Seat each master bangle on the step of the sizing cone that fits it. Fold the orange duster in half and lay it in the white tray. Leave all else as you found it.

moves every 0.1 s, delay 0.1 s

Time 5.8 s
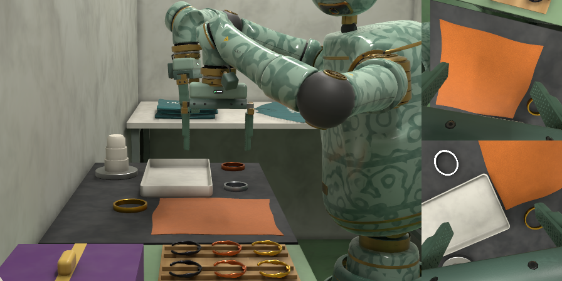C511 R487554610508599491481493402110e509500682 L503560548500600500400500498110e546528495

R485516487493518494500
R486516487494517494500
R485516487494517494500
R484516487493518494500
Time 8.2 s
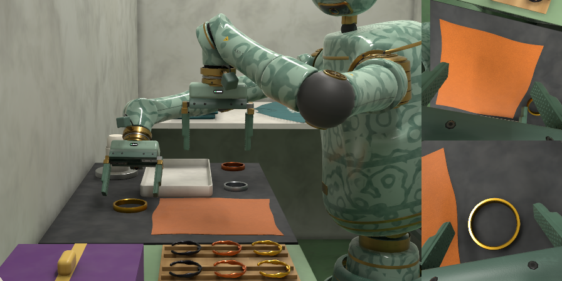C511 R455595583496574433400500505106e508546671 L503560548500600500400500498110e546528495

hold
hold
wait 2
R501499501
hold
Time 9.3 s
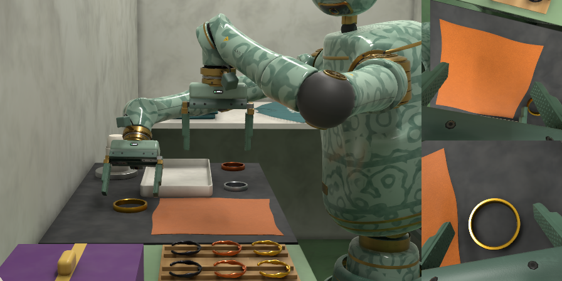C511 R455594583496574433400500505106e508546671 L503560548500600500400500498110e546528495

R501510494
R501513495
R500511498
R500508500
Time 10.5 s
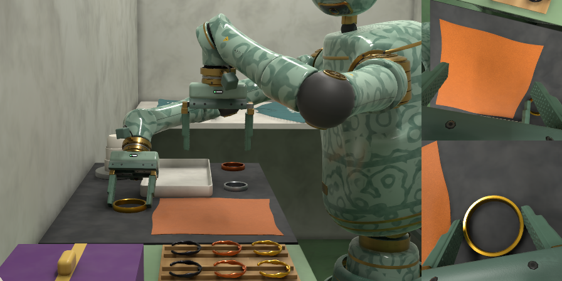C511 R455601581497574433400500505077e510549667 L503560548500600500400500498110e546528495

hold
R500489501500501500500
R499478504500503500500
R496471515500507500500
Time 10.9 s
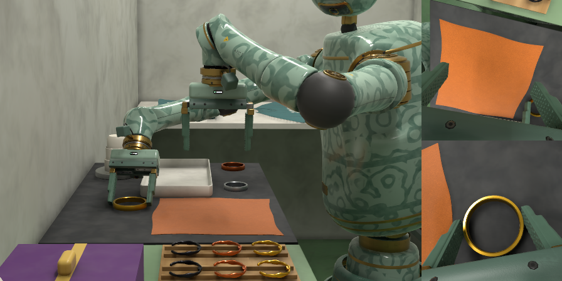C511 R455598581496574433400500507077e509549668 L503560548500600500400500498110e546528495

R493472529500510500500
R490473540500512500500
R489475545500513500500
R489476546500513500500
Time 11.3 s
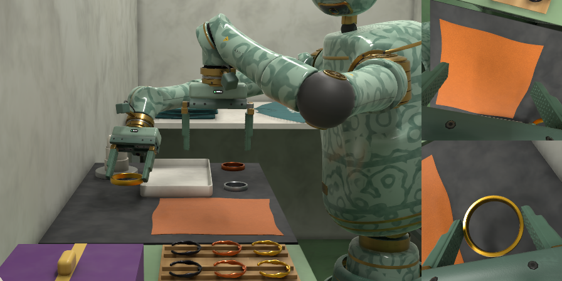C511 R451587595485574435402500522077e507543683 L503560548500600500400500498110e546528495

R488477546500513500500e505492540
R488477547500513500500
R489478547500513500500
R489478548500513500500
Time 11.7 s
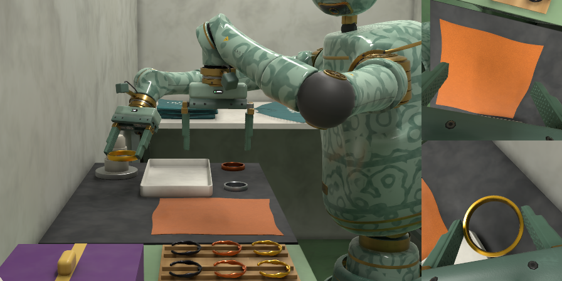C511 R446577614473574439409500541077e508539701 L503560548500600500400500498110e546528495

R489480548500513500500
R488485549500513500500
R488489550500513500500
R488493550500513500500
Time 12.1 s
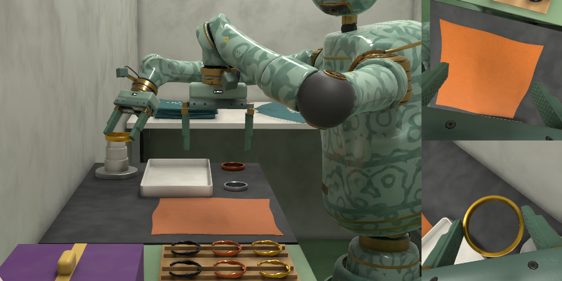C511 R441570635461574445418500558077e513535715 L503560548500600500400500498110e546528495

R489496548500513500500
R491498542500511500500
R493499535500509500500
R495500524500506500500
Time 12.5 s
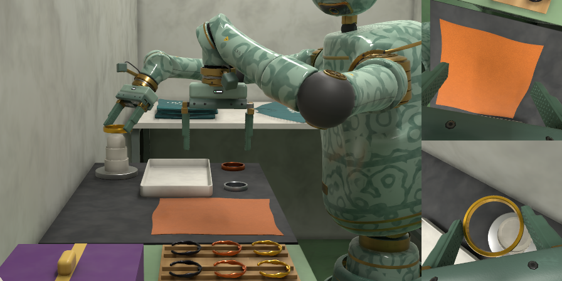C511 R437569652453574452428500570077e518534725 L503560548500600500400500498110e546528495

R497500514500503500500
R499499506501502500500
hold
hold
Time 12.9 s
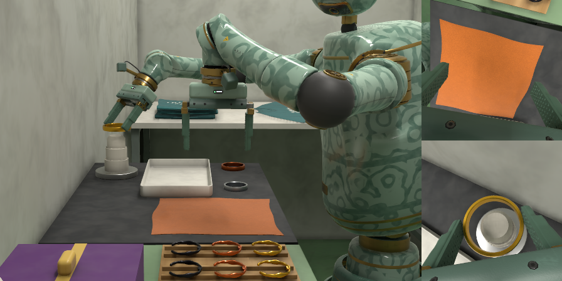C511 R435569660450574455433500574077e520534728 L503560548500600500400500498110e546528495

hold
R499506500
R498514501
R499524501
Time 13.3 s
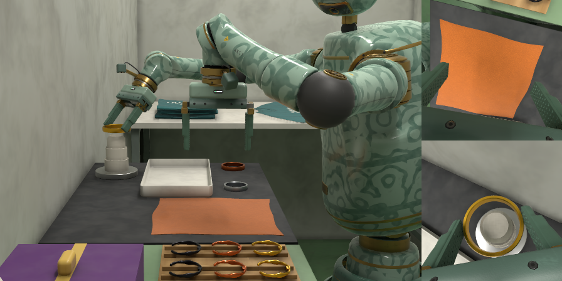C511 R435570660450575456433500574077e520534727 L503560548500600500400500498110e546528495

R500530500
R500533500
R500531500
R501526501
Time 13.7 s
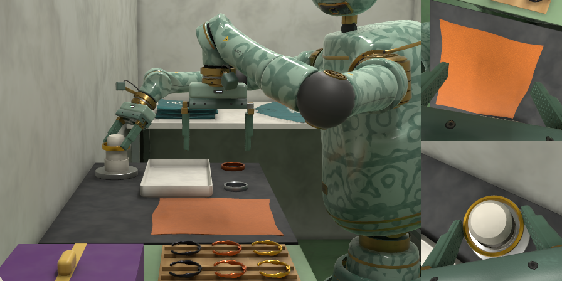C511 R434584660450575455433500574077e520540727 L503560548500600500400500498110e546528495

R501521500
R501519500
R501519501
R500514500
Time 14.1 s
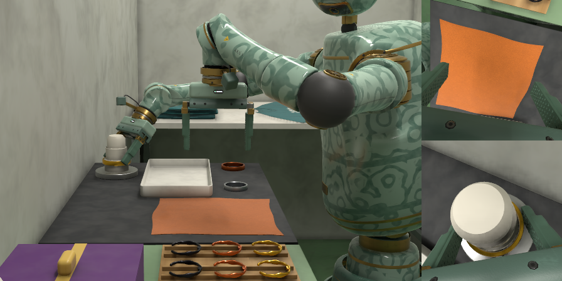C511 R434593660450574455433500574077e521545726 L503560548500600500400500498110e546528495

R500509500
hold
hold
R501499501
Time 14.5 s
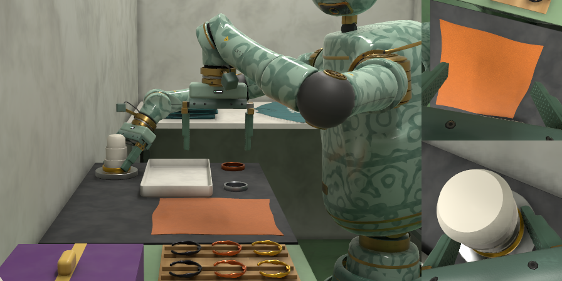C511 R434597660450574455433500574076e521547725 L503560548500600500400500498110e546528495

hold
R501500500500500500520
hold
hold
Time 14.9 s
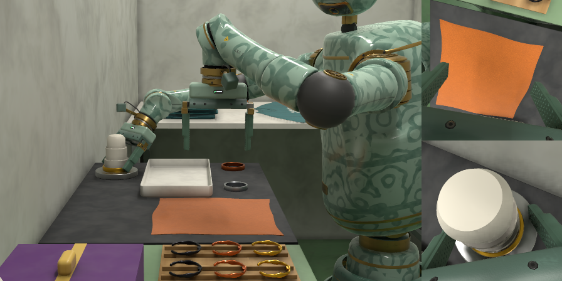C511 R434597660450574455433500574096e521547725 L503560548500600500400500498110e546528495

hold
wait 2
R505492504502499498500
R511484509504499496500
R519473515508498494500
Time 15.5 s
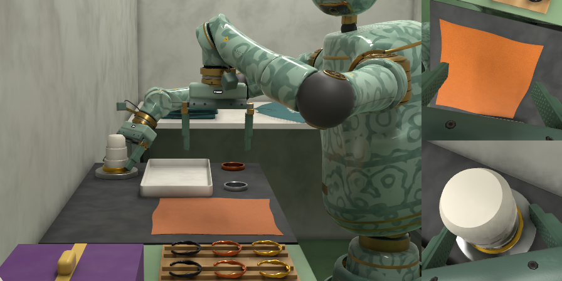C511 R435595661452576456433500574096e521546725 L503560548500600500400500498110e546528495

R528469519511497491500
R536474519513496488500
R542485517514496487500
R547497514515496487500
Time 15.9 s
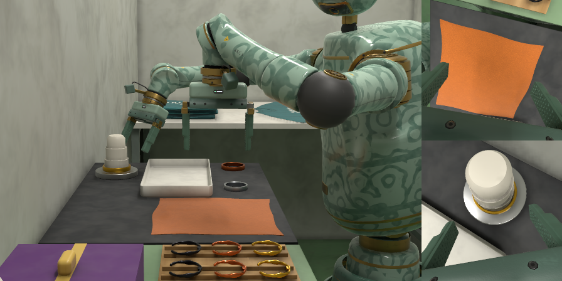C511 R448584669465588468429497571096e523535731 L503560548500600500400500498110e546528495

R551505512515496487500
R553508511515496486500
R553509512515496486500
R553509512515496486500e502485502
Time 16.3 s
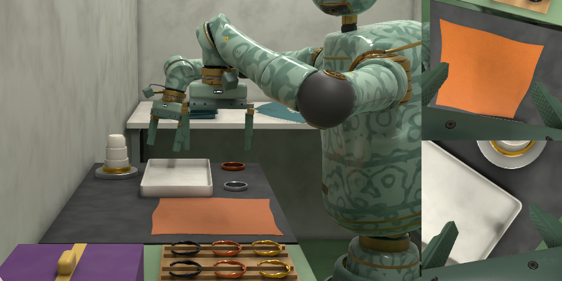C511 R466586673480597484425496566096e526528735 L503560548500600500400500498110e546528495

R553508512515496486500
R553508511515496486500
R553509511516496486500
R552510512516496486500
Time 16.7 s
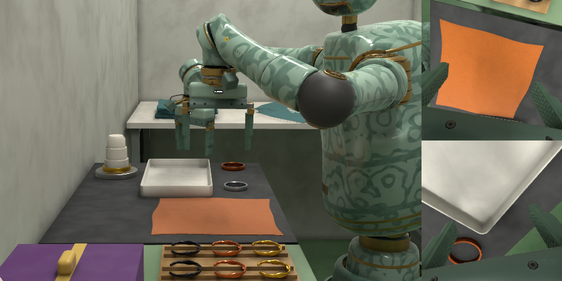C511 R491590679502600508420497561096e527523736 L503560548500600500400500498110e546528495

R551510512515496487500
R546510510514497488500
R539508508512497489500
R529506506508498492500
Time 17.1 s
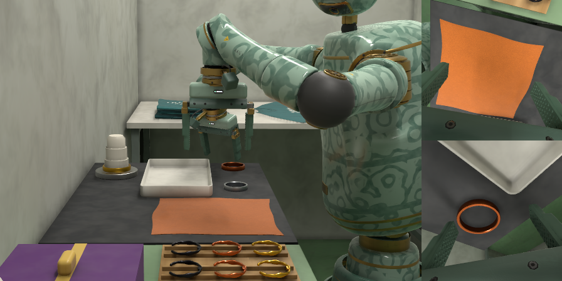C511 R509593684516595527417498556096e525522734 L503560548500600500400500498110e546528495

R518504504505499495500
R509502502
hold
hold
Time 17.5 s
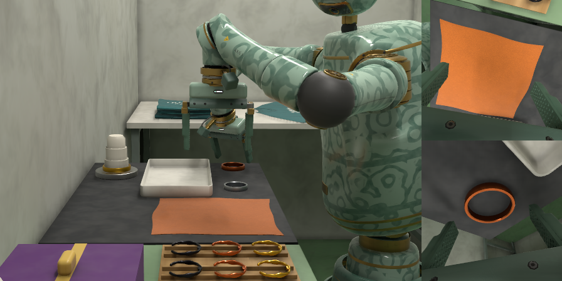C511 R517595685523591535416500555096e524523733 L503560548500600500400500498110e546528495

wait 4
R500500500
hold
hold
hold
R501503500
R501506501
R501510503
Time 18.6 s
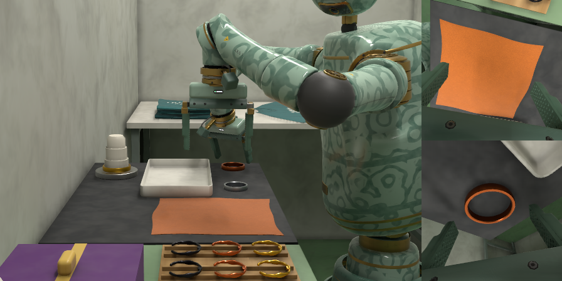C511 R517596685523591535416500555096e524523732 L503560548500600500400500498110e546528495

R502512503
R502510503
R501506502
R500503501
